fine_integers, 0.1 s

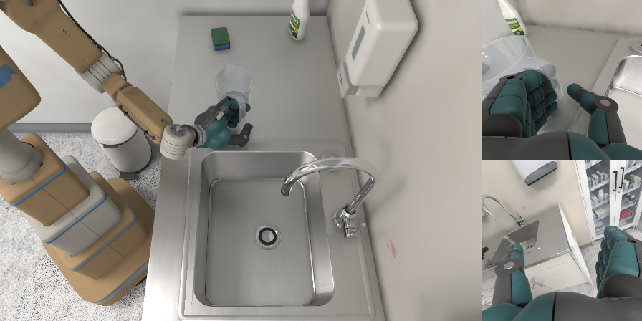R 635 -269 1112, 66 67 -34, 54 -74 -41, 156, tips 0 -96 181, 43 93 184, 14 93 184, -14 93 184, -43 93 184. L 386 576 972, 7 88 -47, 97 -17 -18, 20, tips 0 25 180, 43 -21 183, 14 -21 183, -14 -21 183, -43 -21 183. Camera 819 128 1845, -34 35 -88, 71 70 1
63542,-26854,111188,-21063,-3708,-12196,15640,0,-9582,18063,4273,9285,18368,1425,9285,18368,-1424,9285,18368,-4273,9285,18368,38574,57640,97184,-17435,-13169,-8641,2046,0,2484,18028,4273,-2143,18336,1425,-2143,18336,-1424,-2143,18336,-4273,-2142,18336

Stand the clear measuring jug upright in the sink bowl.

63577,-26850,111171,-21065,-3713,-12204,15640,0,-9581,18064,4273,9284,18368,1424,9284,18368,-1424,9284,18368,-4273,9284,18368,38376,57648,97254,-17448,-13163,-8643,1136,0,1981,18028,4273,-1637,18335,1424,-1637,18335,-1424,-1637,18335,-4273,-1637,18335
